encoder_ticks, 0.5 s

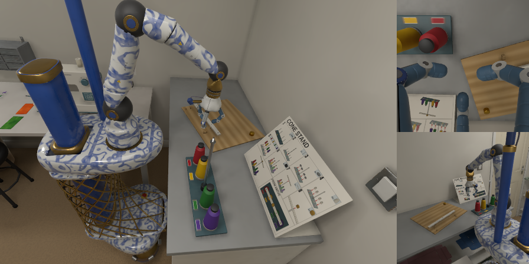R joints 12 11 14 114 -2 58 -59, 431 14 1055, -5 2 -100, 45 89 -1, 44, tips 0 -32 136, 25 15 132, -25 14 132. Torso joints 577. Base. Camera 274 -671 1603, 13 74 -66, 99 -10 9
2179,2172,2211,3351,2027,2704,1371,44,0,-32,136,25,15,132,-25,14,132,577,0,0,2048

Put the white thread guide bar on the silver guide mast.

2032,2292,2260,3314,1968,2615,1524,46,0,-31,133,27,16,132,-27,15,133,577,0,0,2048
